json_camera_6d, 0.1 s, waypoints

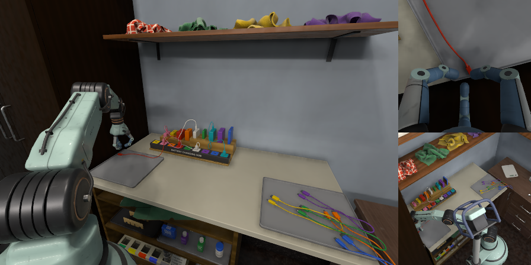R -446 85 1045, -1 92 40, -93 14 -34, 24, tips 0 -20 132, 17 10 132, -17 10 132. Base. Camera 551, 0 -92 -40
{"arm": {"position": [-0.446, 0.085, 1.045], "rotation": [0.366, 0.372, -0.853, -0.930, 0.136, -0.340], "gripper": 0.024, "thumb": [0.000, -0.020, 0.132], "index": [0.017, 0.010, 0.132], "middle": [-0.017, 0.010, 0.132]}, "base": [0.000, 0.000, 0.000]}

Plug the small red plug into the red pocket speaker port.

{"arm": {"position": [-0.450, 0.122, 1.062], "rotation": [0.315, 0.403, -0.859, -0.948, 0.090, -0.306], "gripper": 0.024, "thumb": [0.000, -0.020, 0.132], "index": [0.017, 0.010, 0.132], "middle": [-0.017, 0.010, 0.132]}, "base": [0.000, 0.000, 0.000]}
